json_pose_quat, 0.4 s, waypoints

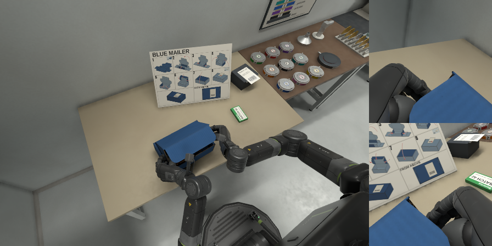R 544 -26 112, 69 34 -64, 44 -90 0, 3, tips 17 37 124, 21 57 126, 4 53 125, -12 49 120, -27 50 109. L 542 199 114, 71 -32 -63, -41 -91 -1, 0, tips 16 -39 124, 21 -55 126, 4 -51 126, -12 -47 121, -28 -49 109. Base. Camera 265 290 885, 42 -28 -86, -54 -84 1
{"right": {"position": [0.544, -0.026, 0.112], "rotation": [0.098, -0.882, -0.206, -0.413], "gripper": 0.003, "thumb": [0.017, 0.037, 0.124], "index": [0.021, 0.057, 0.126], "middle": [0.004, 0.053, 0.125], "ring": [-0.012, 0.049, 0.120], "little": [-0.027, 0.050, 0.109]}, "left": {"position": [0.542, 0.199, 0.114], "rotation": [0.088, 0.883, -0.193, 0.419], "gripper": 0.000, "thumb": [0.016, -0.039, 0.124], "index": [0.021, -0.055, 0.126], "middle": [0.004, -0.051, 0.126], "ring": [-0.012, -0.047, 0.121], "little": [-0.028, -0.049, 0.109]}, "base": [0.000, 0.000, 0.000]}

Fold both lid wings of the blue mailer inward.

{"right": {"position": [0.543, -0.027, 0.111], "rotation": [0.098, -0.881, -0.205, -0.416], "gripper": 0.034, "thumb": [0.015, 0.020, 0.124], "index": [0.020, 0.075, 0.124], "middle": [0.004, 0.070, 0.125], "ring": [-0.012, 0.071, 0.121], "little": [-0.028, 0.072, 0.109]}, "left": {"position": [0.542, 0.197, 0.111], "rotation": [0.092, 0.885, -0.198, 0.411], "thumb": [0.016, -0.053, 0.119], "index": [0.020, -0.043, 0.122], "middle": [0.005, -0.044, 0.123]}}
